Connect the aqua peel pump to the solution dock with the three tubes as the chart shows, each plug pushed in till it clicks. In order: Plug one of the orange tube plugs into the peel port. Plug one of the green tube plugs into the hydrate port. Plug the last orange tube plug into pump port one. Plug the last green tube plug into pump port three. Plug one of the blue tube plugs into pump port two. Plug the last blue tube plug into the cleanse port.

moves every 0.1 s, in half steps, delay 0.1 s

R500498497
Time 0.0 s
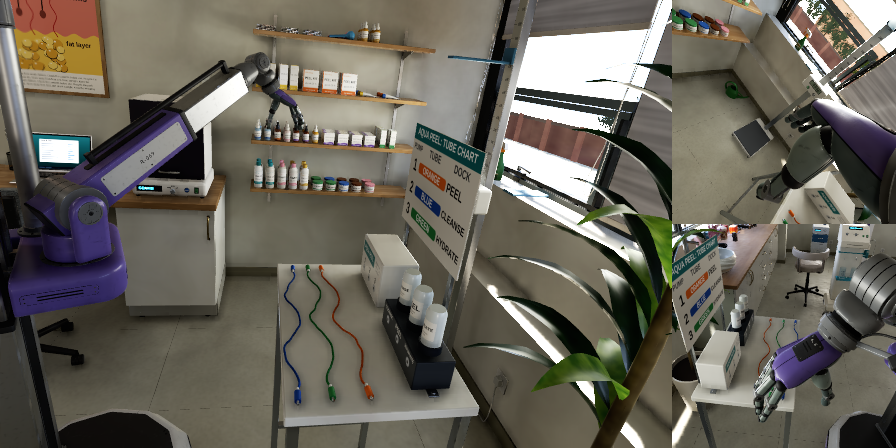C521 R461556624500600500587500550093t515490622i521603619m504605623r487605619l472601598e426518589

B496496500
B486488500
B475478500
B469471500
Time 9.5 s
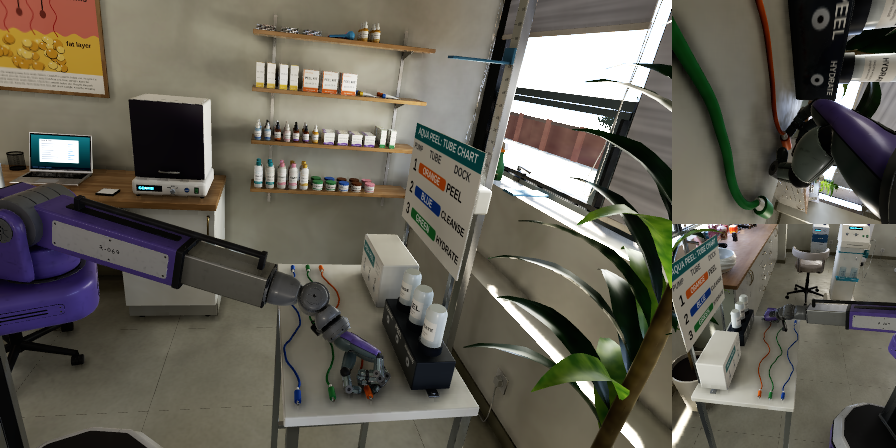C521 R533659412509571430599499511004t517532604i518566605m506536587r491531579l482532571e477616444

Rt500502501i500496500
Ri500496500
Rt500502500
Rt501502499i501495499
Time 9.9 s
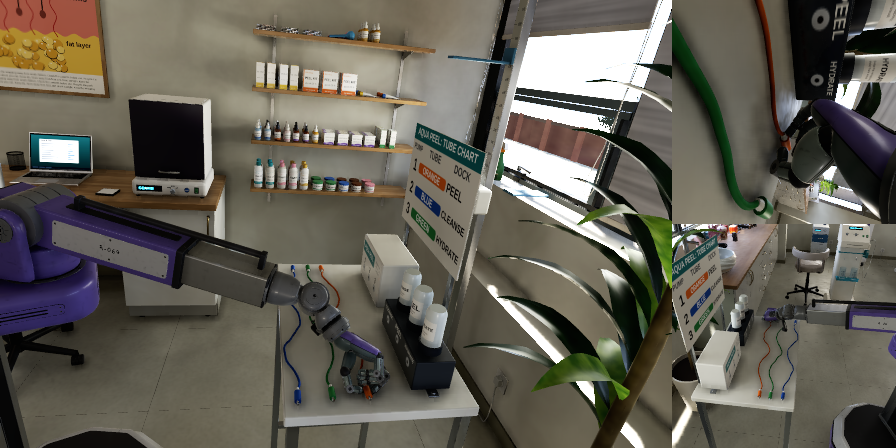C521 R533659412509571430599499512002t517534604i518565605m506536587r491531579l482532571e477616444

Rt501502500
Rt500502500i501495499
Rt500502500i501495499
Rt500499500i500499500r500500499
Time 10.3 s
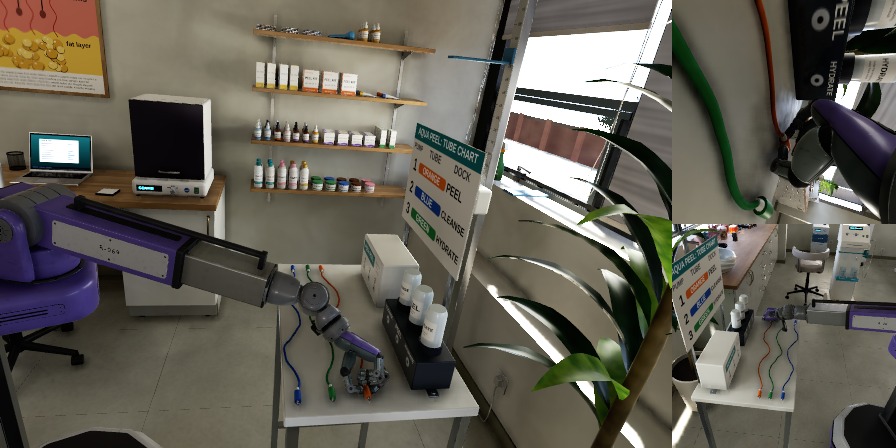C521 R533659412509571430599499512000t517536604i518563605m506536587r491531579l482532571e477616444

Rt501505496i502492496m500499498r500500497l501500498
Rt502513491i503485490m500498496r500499496l502499496
Rt503518488i505480486m500498496r500499496
Ri502483489m500498496r500499496l502499496
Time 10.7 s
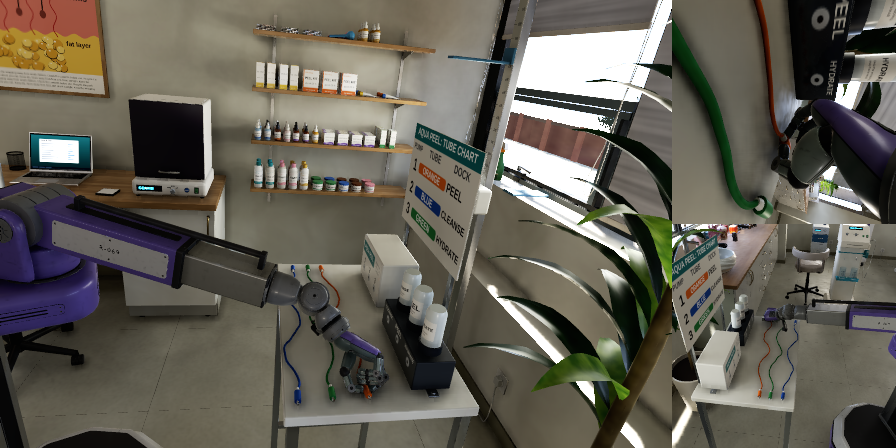C521 R533659412509571430599499511000t518537602i522560602m506535584r491531576l482531568e477616444

Rt503519489i501483490m500498496r500499496l502500496
Rt503519488m500498496r500499496l501499496
Rm500499496r500499496l501499496
Rt503519487m501499496r500499496l501500496
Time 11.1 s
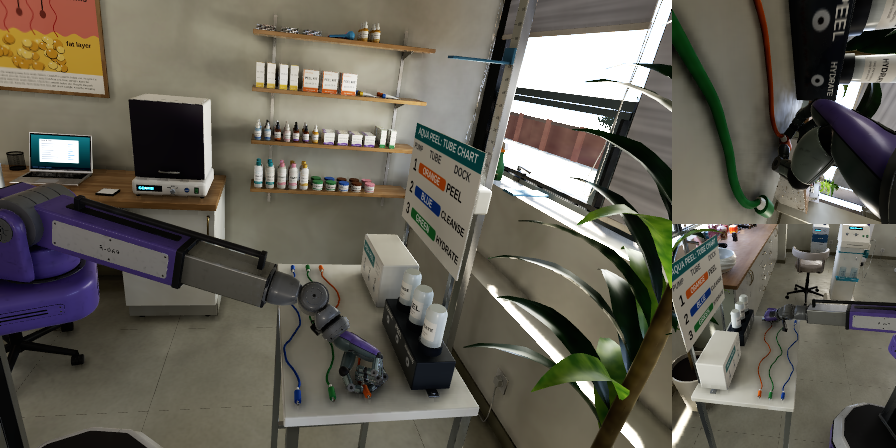C521 R533659412509571430599499512000t517537603i519560603m506533579r492529572l484530562e477616444

Rm501499496r500499496
Rm500499496r500499496
Rm500499496r500499496l500500498
hold
Rm500500497r500500497l500501499
R500498497
R500488497
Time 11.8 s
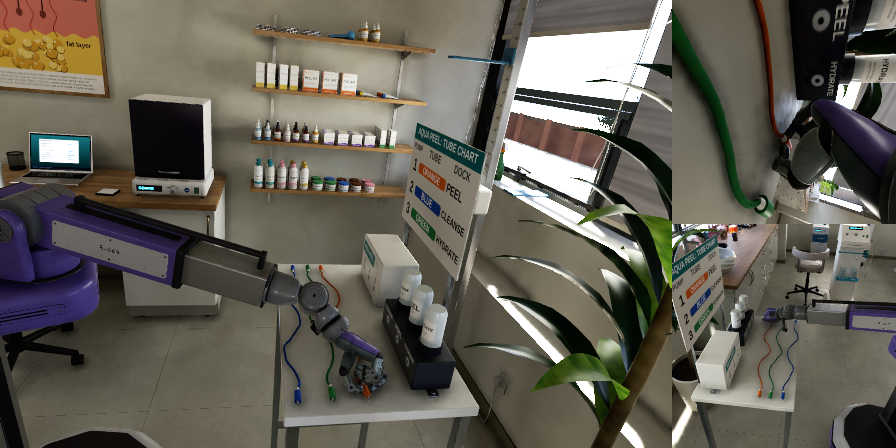C521 R533659412509571430599500512000t517537603i519560603m507531572r492528566l483531557e477616444

R500474500499498501500t504519486m500501498r500501497
R500462506500492500500t503515489i503486492
R500458514500480500500t502511492i501491495m500500498r500500496l500500499
R499458521500468500500t501508494i501494497m500500499r500500497
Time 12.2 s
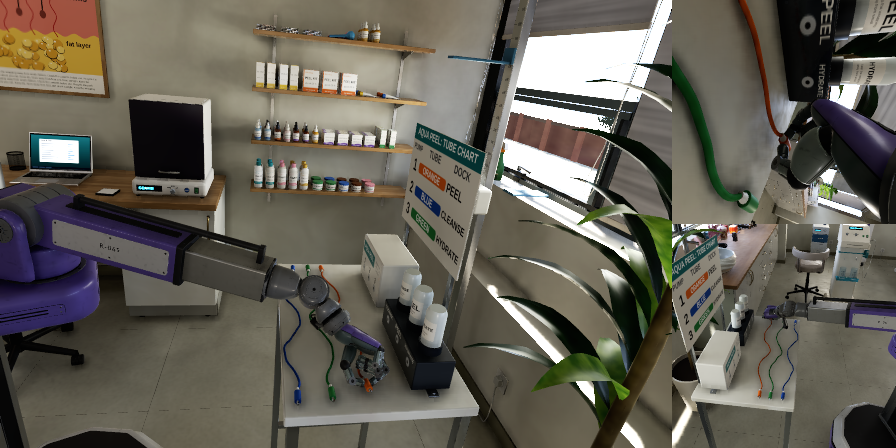C521 R533654413511571430599500516000t518537604i519560603m507532570r492529565l483531556e476612444

R500460525500462500500t501510494i501492497r500500498
R500462525501460499500t501512492i502490495l501500501
R500462525501458499500t502514491i503488493m500500501
R500462525501458501500t502516489i503486491
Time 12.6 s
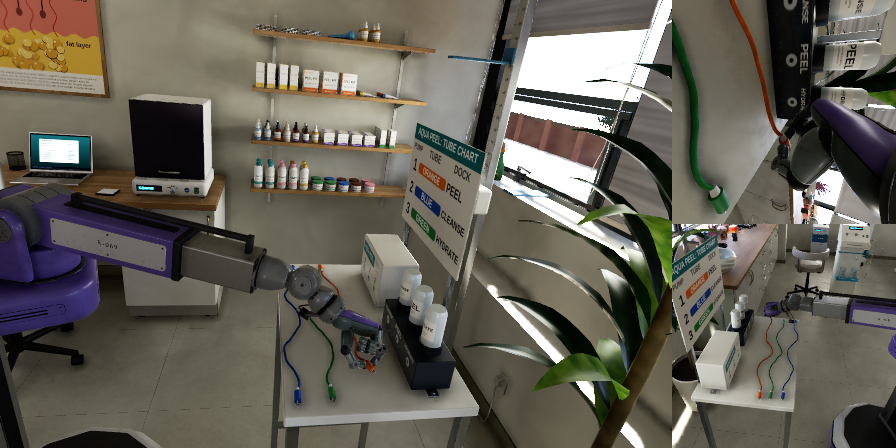C521 R534646419529571436591500541000t518537603i519560604m507532569r492528563l483531555e471606441

R502464527501460501500t502518488i501484489l500500502
R502468527503460500500t503519487i499482487
R500476528501458499500i502482488
R502484527501458499500i503483488
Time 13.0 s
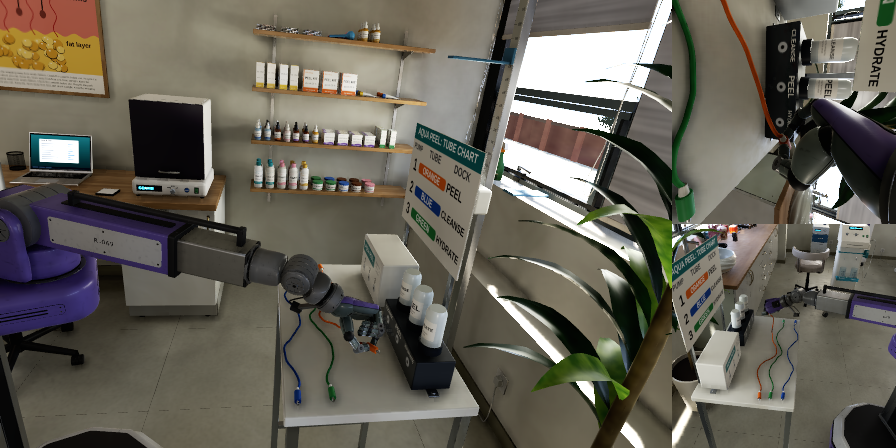C521 R535639425546571447575500566000t517537603i520560604m507532570r492528563l483531556e468599436

R502490527501460501500t504519486
R503496528501460501500
R502504530501458501500
R502512530503458500500
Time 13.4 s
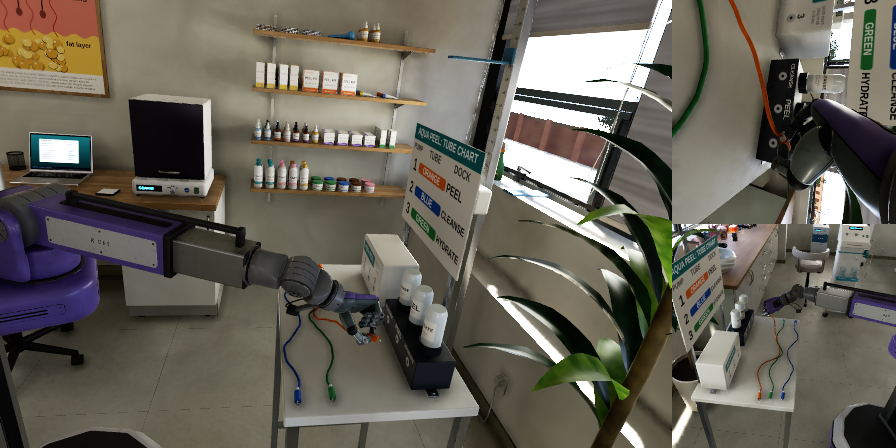C521 R536637431559571462554501584000t518537604i519559603m507532570r492528563l483531556e469597432

R502520530503460500500
R502524530501460501500
R502528530501460501500i504484490
R502532530501458501500
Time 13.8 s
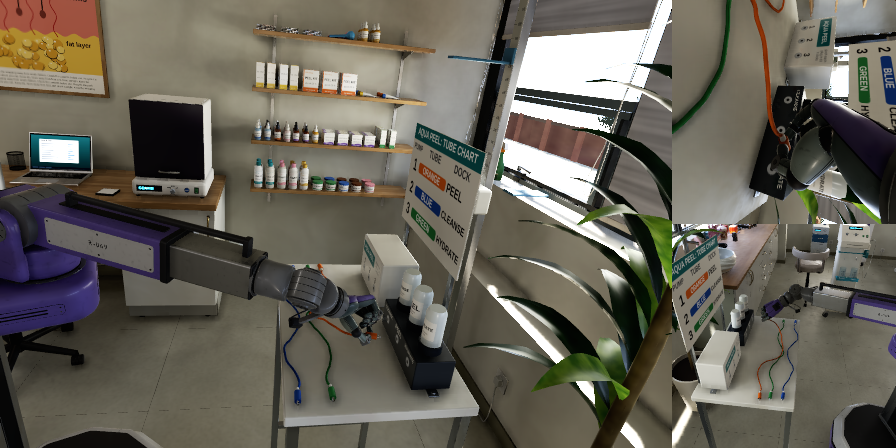C521 R537641438567571481527500596000t519537604i519559603m507532570r492528563l483531556e473601427

R502532530501458501500
R506530528501462501500
R516526524501472501500
R524520518500482500500
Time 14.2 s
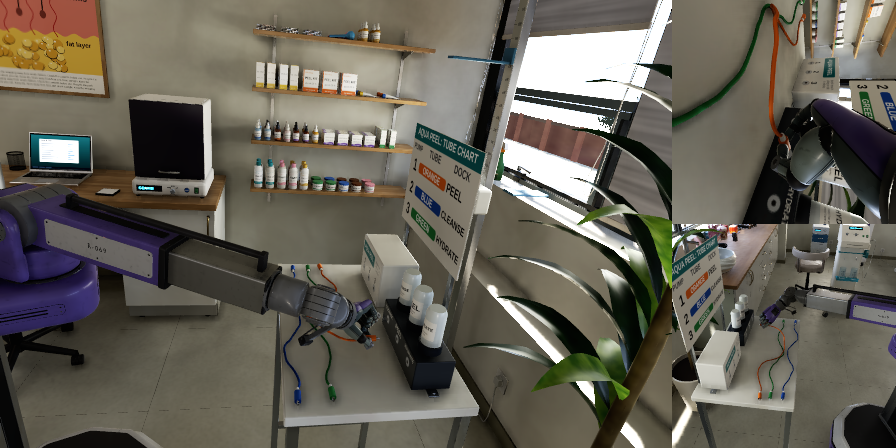C521 R538648445570572500500500600000t519537604i519559603m507532570r492528563l483531556e481606423

R524510510t502518486i503485491
R518502504t501514490i502490495m500500499l501500500
R510500501501500501500t501509493i501494498l501500499
R504498501l501500500
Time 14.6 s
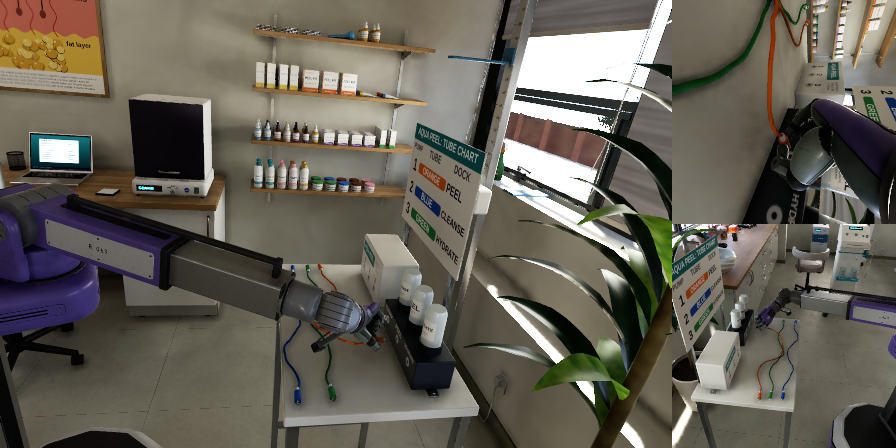C521 R543650447569572504495500600000t519537604i519560604m507532569r492528563l483531556e488609423

hold
hold
hold
hold
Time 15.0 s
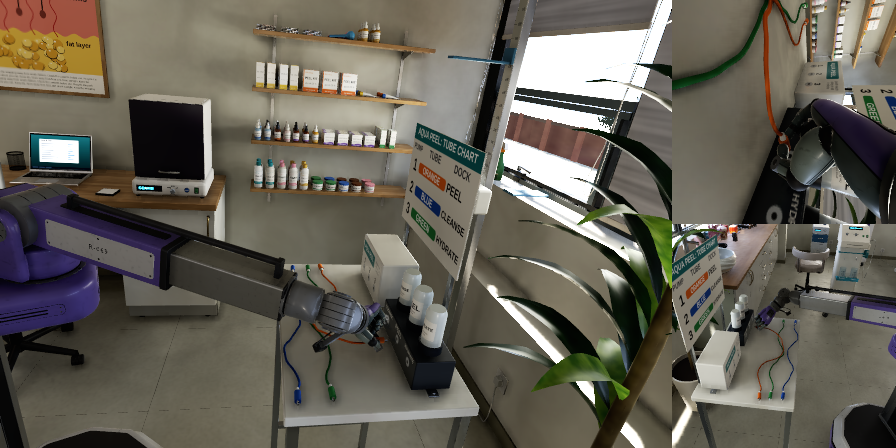C521 R543650447569572504495500600000t519537603i519560605m507532569r492528563l483531555e489609423

hold
hold
hold
hold
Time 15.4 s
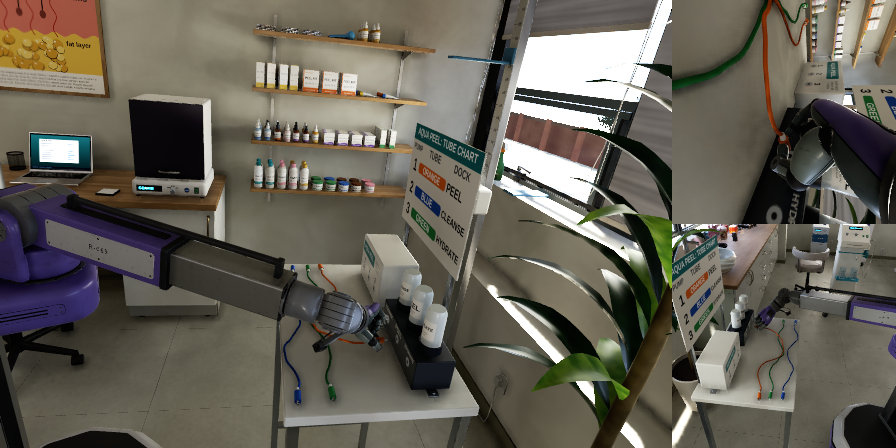C521 R543650447569572504495500600000t519537603i519560604m507532569r492528563l483531555e489609423

hold
hold
hold
Rt500509495i501493496m500501501l500500501
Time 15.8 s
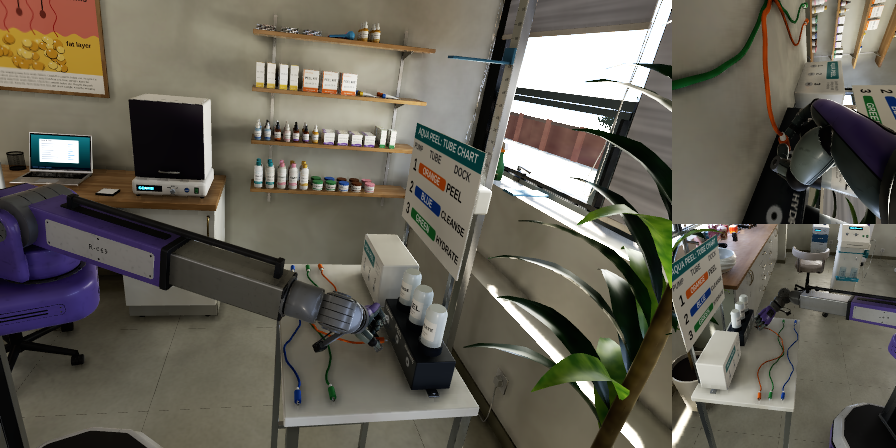C521 R543650447569572504495500600000t519537603i519560605m507532569r492528563l483531555e489609423

hold
hold
hold
hold
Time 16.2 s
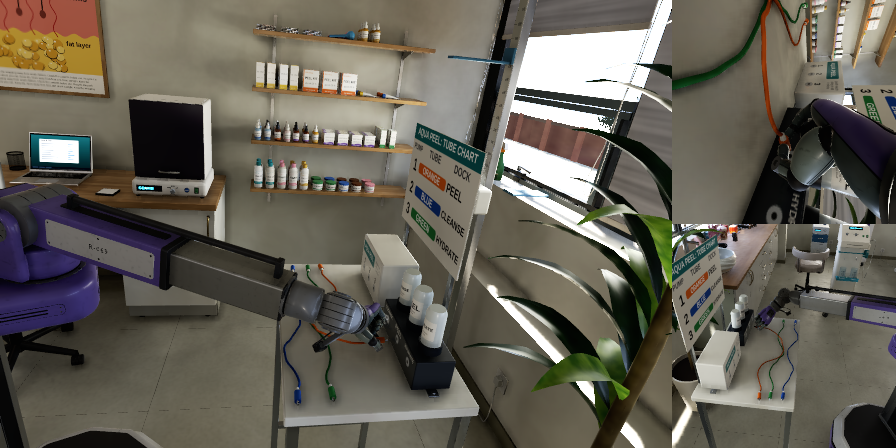C521 R543650447569572504495500600000t518537603i518560604m507533570r492528563l483531556e489609423

hold
hold
hold
hold
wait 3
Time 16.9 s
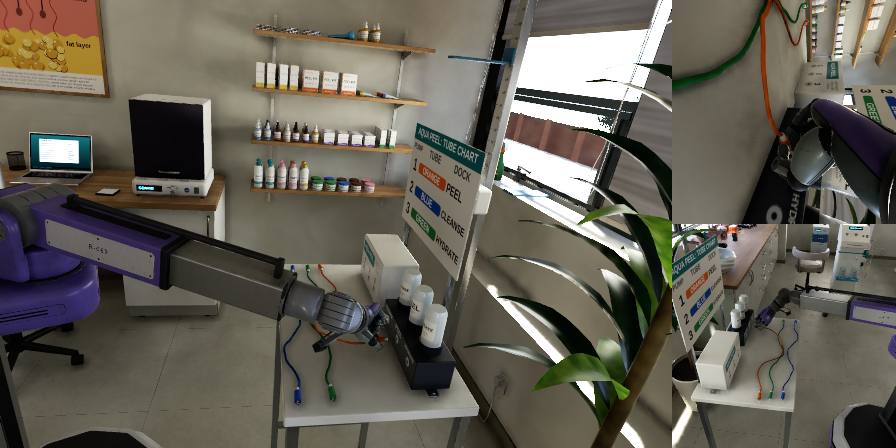C521 R543650447569572504495500600000t518537603i518561604m507533570r492528563l483531556e489609423

hold
R503498503
R510498504499500501500
R518498507
R524498507499498501500
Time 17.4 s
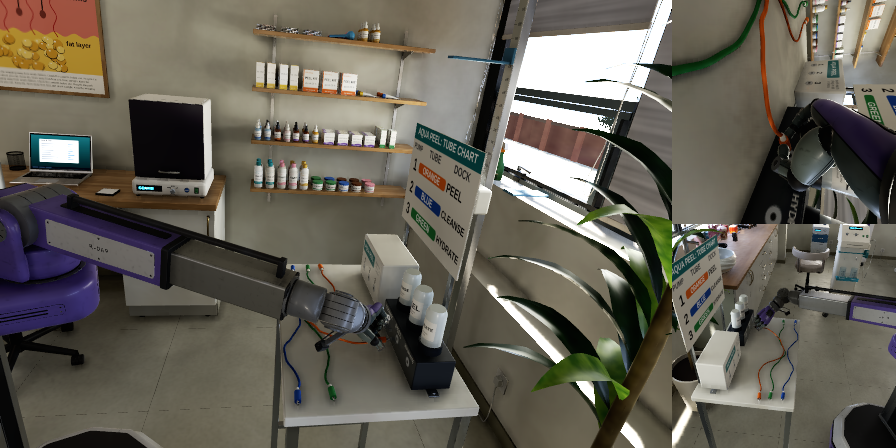C521 R545650447569573504495500600000t518537603i518561604m507533570r492528563l483531556e490609424

R521498507
R516498504
R509498503
R507498501
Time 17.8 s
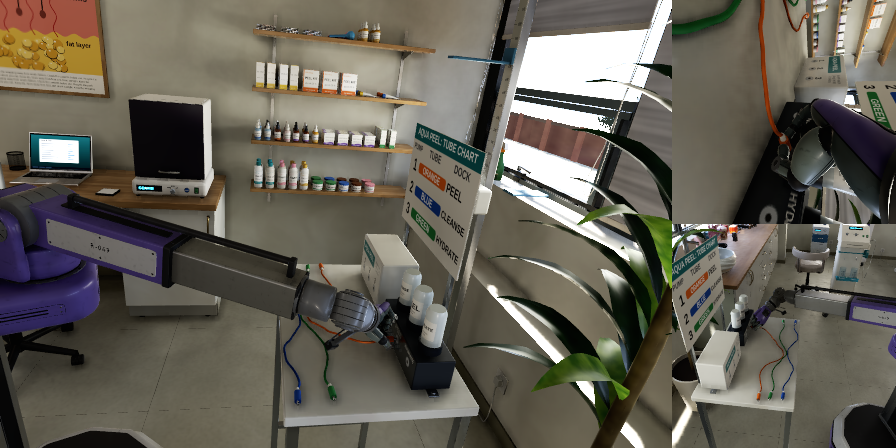C521 R549650448568573504494500600000t518537603i519561604m507533570r492528563l483531556e495608424

R507498501
R510500501t502511494i502490494l501500501
R510500501t502513493i503488493
R511500503t502515491i503487492
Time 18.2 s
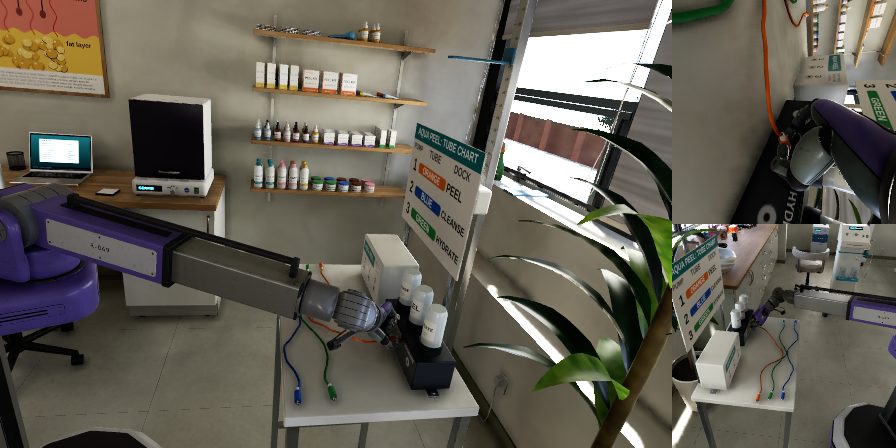C521 R550650448568573504494500600000t519537603i519560603m507533570r492528563l483531556e496609424

R511500503t501517489i501486491
R510500504t501519488i500484490
R511500503t501520487
R514500503
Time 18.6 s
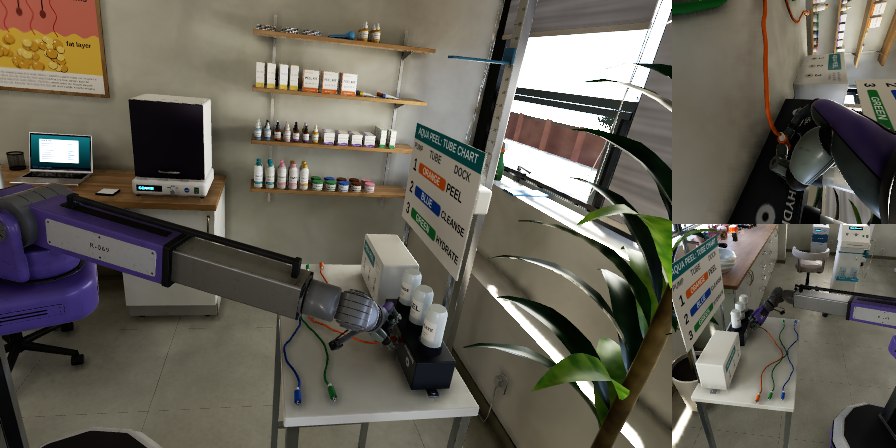C521 R551650449568573504494500600000t520536603i520559602m507533570r492528563l483531556e497609425

R517500503t501520486
R517502503
R513502501
R513502501
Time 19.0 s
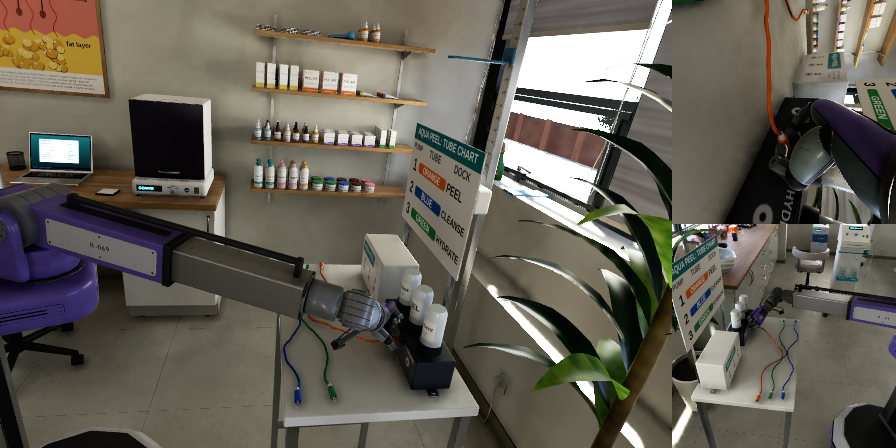C521 R552650449568573504493500600000t521536603i520559602m507533570r492528563l483531556e499609425

hold
Rt499519487i503484489
R510502501
R506502500t499515491i502487492
R501502499t500505497i501495498
R499502499t501500500i500501500l500500499
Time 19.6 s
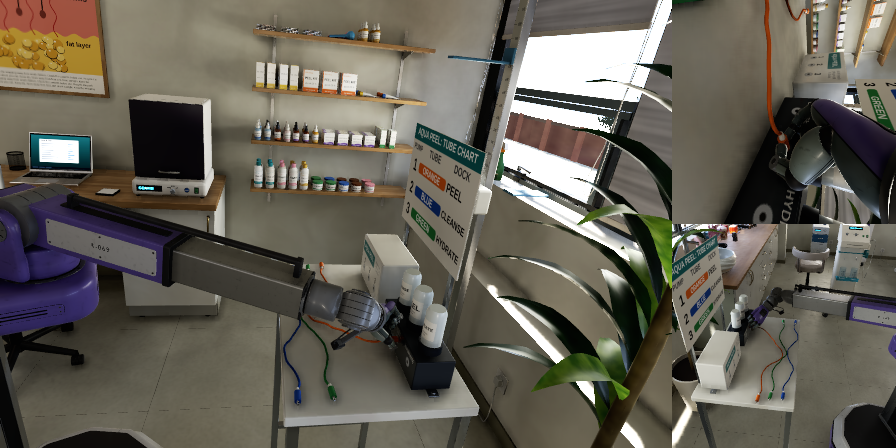C521 R552650449569573504493500600000t521536604i520559602m507533570r492528563l483531556e498609425

R497502500t501499500l500500499
Rt500499500l500500501
Rt500498499i500501500l500500501
R499500499t500496501i499502501r500500501
Rt499492500i499507501m500500505r500500503l501499504
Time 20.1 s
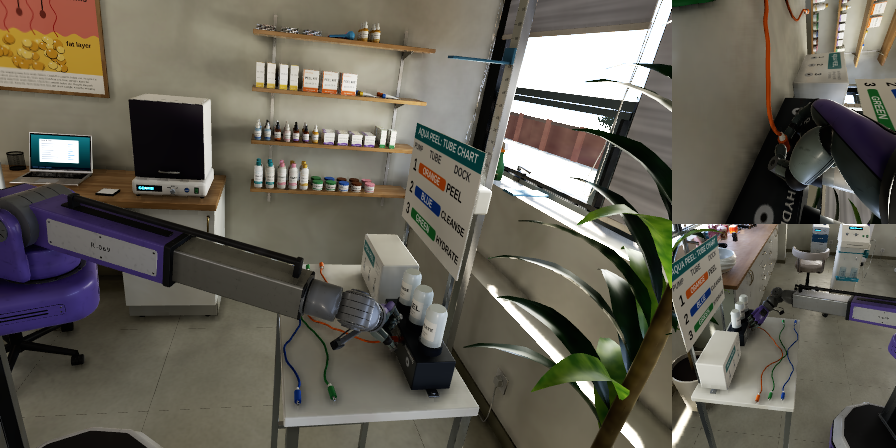C521 R552650449568573504494500600000t521535604i519561603m507533570r492528563l482531556e498608425

Rt498492502i498509502m499501510r499501507l500500508
Rt498496500i499506501m499502511r499503513l500499508
Rt498499499i499501501m499503510r499503513l500501508
R499496501m500501503r499504511
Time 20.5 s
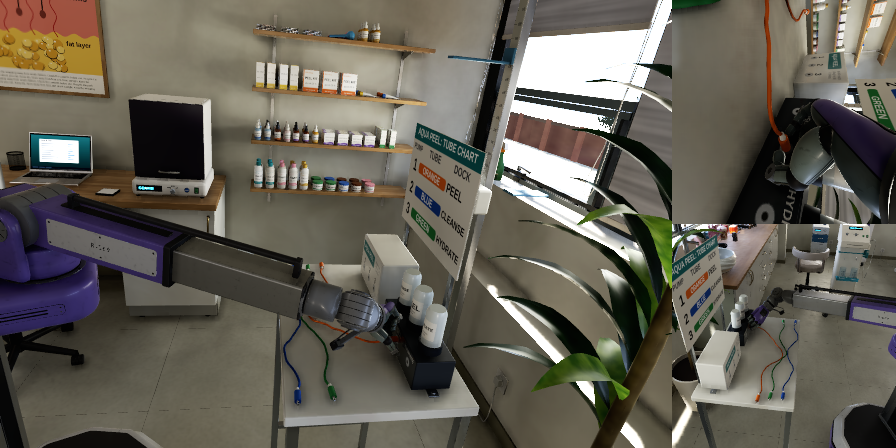C521 R552650449568573504494500600010t519526605i518569604m506534579r492529570l482530562e498609425

R496490501m500501503r499504508l500502506
R486480500500502500500t499500500m500501503r499503506
R474470495500504500500r500499500
R467468488500512500500m500501503r500498496
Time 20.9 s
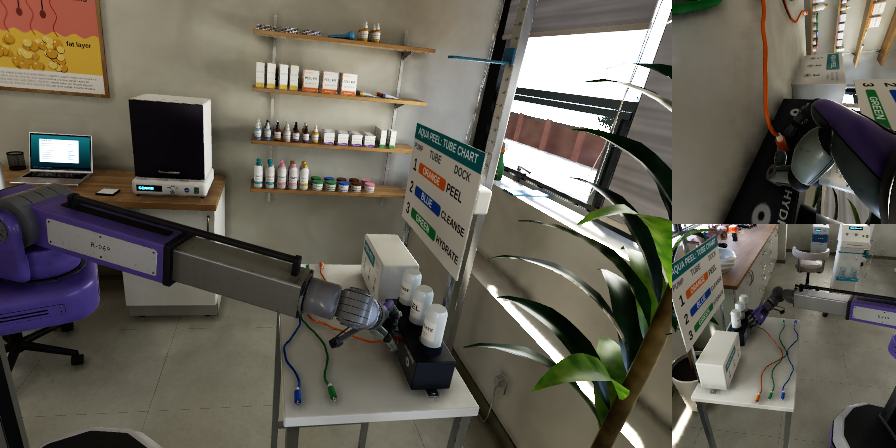C521 R551649449568573504494500600010t518527603i517568605m506535584r491534583l482532570e496607425

R464478482500524500500r501498495
R463488478499534499500
R463494475499538499500
R463496472500538497500
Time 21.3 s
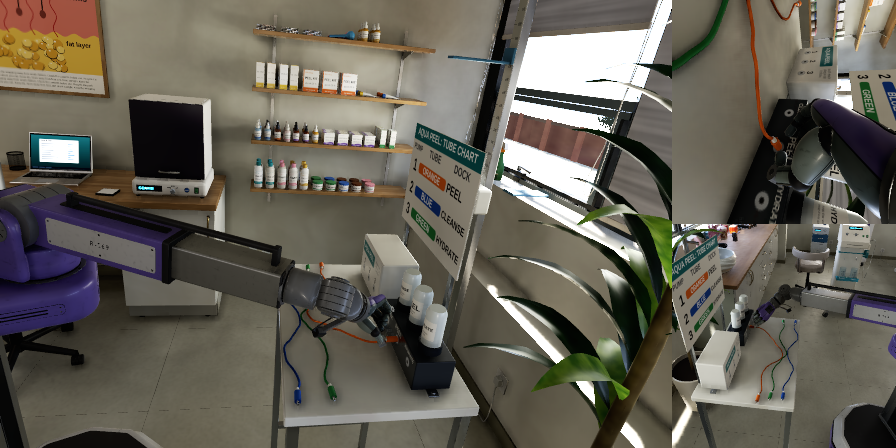C521 R545644446568573496506500600010t517527604i517568605m506536587r491532579l482532570e485603426

R464496471500538497500
R466498469500538500500
R467498471500538500500
R468498469499538499500
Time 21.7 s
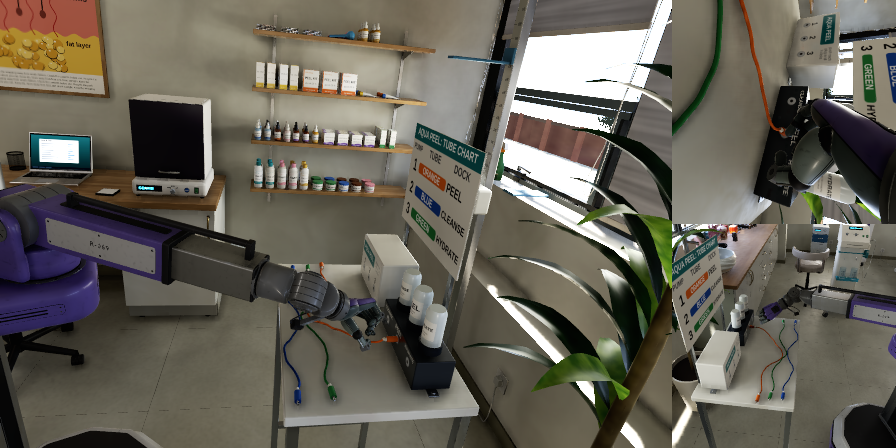C521 R537644438565572475536500593010t517527604i517568605m506536587r492532579l482532570e472603429

R471496467499540499500
R473498465497540500500
R474498464497538500500
R474500464499538499500
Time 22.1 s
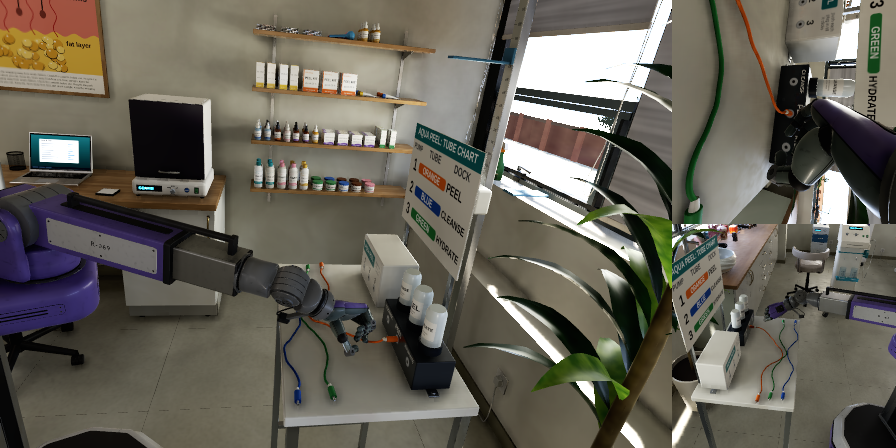C521 R530644430555572458560500580010t517527604i517568605m506536587r492532579l482532570e464603433

R475502462499538499500
R475506465499538499500
R474508466497540500500
R473510468499540501500
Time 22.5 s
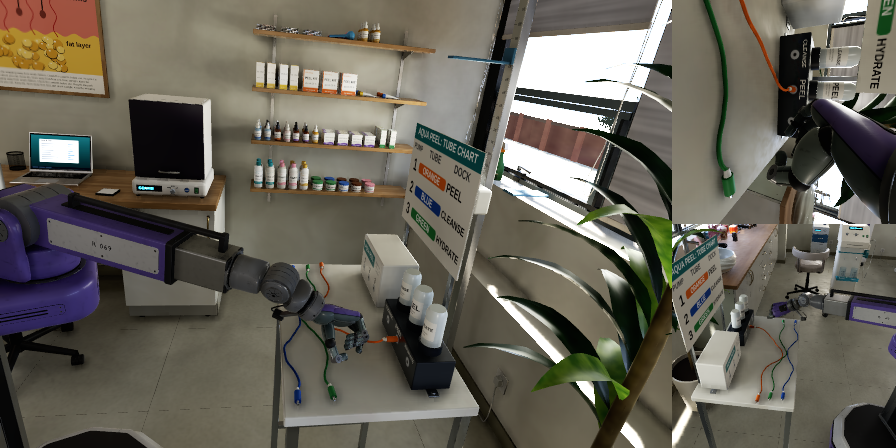C521 R525644422543571445579499561010t517527604i517568605m506536587r492532579l482532570e458604436

R473512468499540501500
R474514469497538500500
R475514471497536500500
R477514475497532500500
